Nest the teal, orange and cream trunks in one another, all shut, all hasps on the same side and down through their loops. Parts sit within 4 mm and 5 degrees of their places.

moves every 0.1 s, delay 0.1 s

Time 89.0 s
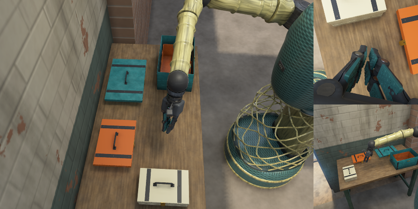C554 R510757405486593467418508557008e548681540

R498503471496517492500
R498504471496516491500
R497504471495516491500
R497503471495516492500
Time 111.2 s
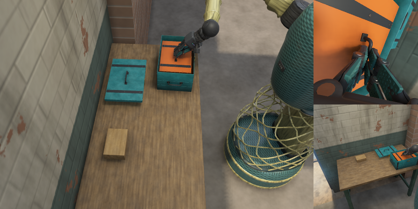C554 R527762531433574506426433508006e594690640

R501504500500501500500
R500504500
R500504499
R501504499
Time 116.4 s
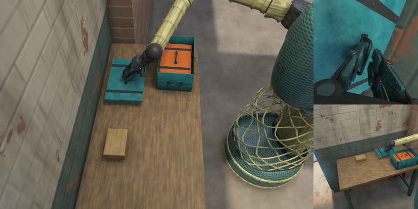C554 R457780505435576503424435504020e559696597

hold
R500500499500500500480
hold
hold
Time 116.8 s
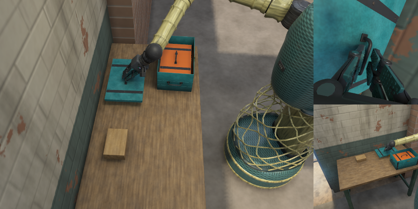C554 R457780505435576503424435504007e559696597

R501499500
hold
hold
R500488500
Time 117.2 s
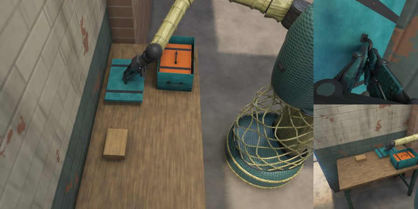C554 R457780505435576503424435505006e559696597

R501477500
R501466499
R502459499
R504453500e507480507
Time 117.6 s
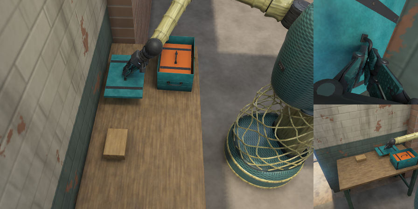C554 R457770505435576503424435504006e560691597

R508451502e509481510
R516453506499501500500
R525458509
R535466513
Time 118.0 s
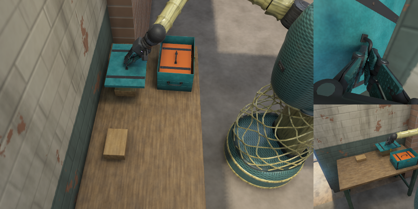C554 R462750507435576503424435505006e564683602

R541475515500501500500
R544484517e521493529
R546491517501501500500e521498530
R548497518
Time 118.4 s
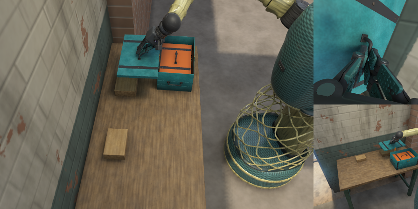C554 R478741513435576503425435506006e573676613

R548500518500501500500
R548501518
R548502517500501499500
R548502517500502499500e522506525
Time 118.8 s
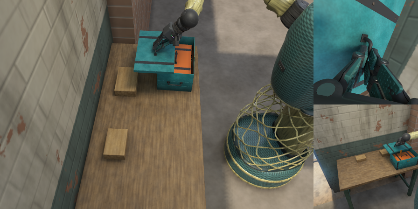C554 R501741521434575504425434506006e583676626

R547503517e522508524
R543503516e521507521
R537502514e519506518
R528501510500501500500
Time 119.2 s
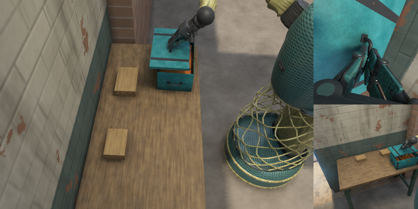C554 R520742528435576505425434508006e593679636

R520501507
R510500503
hold
R501499499
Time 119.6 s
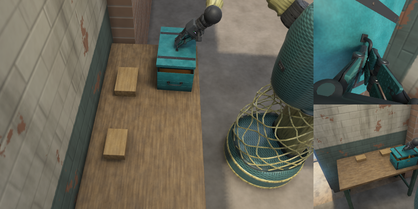C554 R527742530435575506425434508006e598680641

hold
hold
hold
R500508500
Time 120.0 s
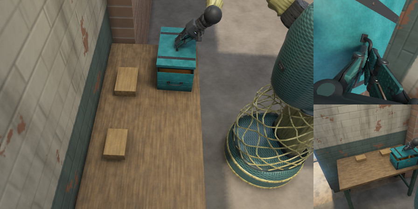C554 R528743530435576506425435508006e598680640

R500517500
R501519499
R501515499
R501508500
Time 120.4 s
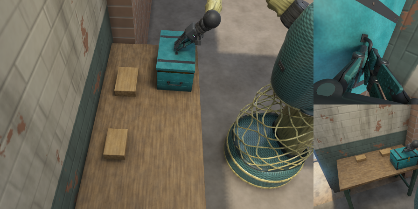C554 R527750530435576506425434508006e597682640

hold
hold
R501498499
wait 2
R501500499
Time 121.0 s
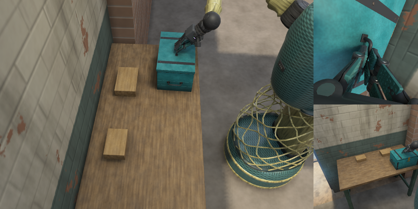C554 R528751530435576506425435508006e596683640

R501502499
R501504500
R501504500
R501504500
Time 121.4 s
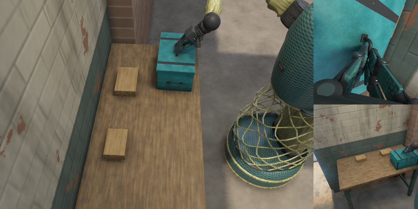C554 R528752530435576506425435508006e596684640

R500504499
R500504499
R501504499
R501504500
